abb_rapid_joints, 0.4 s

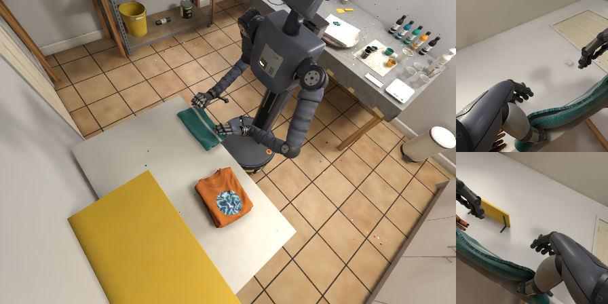R joints -26 11 -8 99 -9 38 15, 433 -150 40, 90 32 -31, 29 11 95, 76, tips 15 1 124, 21 92 126, 4 92 125, -13 93 122, -27 93 108. L joints 38 31 -113 96 -85 -88 125, 430 38 40, 89 -33 -31, -29 11 -95, 76, tips 15 -1 125, 21 -92 126, 4 -92 125, -12 -92 122, -28 -94 107. Torso joints 697. Base. Camera 871 492 1040, -37 -28 -89, -79 60 13
T_ROB_R: MoveAbsJ [-25.6,10.8,-7.9,99.1,-8.6,37.8,15.1], vmax, fine, tool0;
T_ROB_R: g_MoveTo 76.4;
T_ROB_R: Set_thumb [15.1,1.0,124.4];
T_ROB_R: Set_index [21.0,92.3,125.6];
T_ROB_R: Set_middle [3.6,92.4,125.2];
T_ROB_R: Set_ring [-12.6,92.6,121.7];
T_ROB_R: Set_little [-27.5,92.7,107.9];
T_ROB_L: MoveAbsJ [38.2,31.1,-113.3,96.5,-85.1,-88.1,125.4], vmax, fine, tool0;
T_ROB_L: g_MoveTo 75.5;
T_ROB_L: Set_thumb [15.3,-1.4,124.7];
T_ROB_L: Set_index [20.7,-91.8,125.6];
T_ROB_L: Set_middle [4.3,-92.1,125.2];
T_ROB_L: Set_ring [-12.1,-92.1,122.0];
T_ROB_L: Set_little [-27.5,-94.1,107.4];
Set_torso [697.1];
Set_base [0.0,0.0,0.0];

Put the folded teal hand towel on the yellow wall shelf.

T_ROB_R: MoveAbsJ [-25.5,10.8,-7.8,98.7,-8.6,38.2,15.1], vmax, fine, tool0;
T_ROB_R: g_MoveTo 67.4;
T_ROB_R: Set_thumb [15.1,6.0,124.4];
T_ROB_R: Set_index [21.0,88.2,125.6];
T_ROB_R: Set_middle [3.6,87.4,125.2];
T_ROB_R: Set_ring [-12.6,87.7,121.7];
T_ROB_R: Set_little [-27.5,88.1,109.0];
T_ROB_L: MoveAbsJ [38.0,31.1,-113.4,96.3,-85.3,-88.2,125.6], vmax, fine, tool0;
T_ROB_L: g_MoveTo 67.6;
T_ROB_L: Set_thumb [15.3,-5.4,124.7];
T_ROB_L: Set_index [20.7,-87.8,125.6];
T_ROB_L: Set_middle [4.3,-87.1,125.2];
T_ROB_L: Set_ring [-12.1,-88.1,122.0];
T_ROB_L: Set_little [-27.5,-90.1,109.4];
Set_base [-0.2,0.0,0.0];
